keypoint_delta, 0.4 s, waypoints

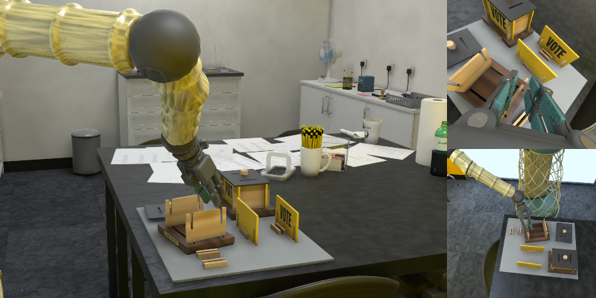R -21 477 1431, 37 80 48, 78 1 -62, 24. Camera 635, 0 24 97, 100 -1 0

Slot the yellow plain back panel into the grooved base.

R557480505445498513460498542
